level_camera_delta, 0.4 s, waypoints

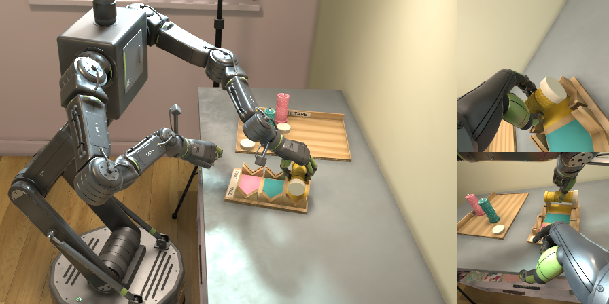R -15 986 1444, 8 70 71, 99 0 -12, 43, tips 15 7 124, 15 86 125, 6 44 74, -10 40 66, -22 39 60. L 268 1001 1372, 22 95 24, -97 18 19, 36, tips 16 -19 124, 23 -70 125, 6 -71 125, -10 -43 56, -22 -42 51. Base. Camera 1081, 3 56 83, 100 -5 0

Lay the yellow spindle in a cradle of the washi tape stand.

R500500500501500500501t500500500i500501500m500500499r500500499l501500500 L501522497503499500485t500485497i500506499m500507498r500500500l501501501 B500500500
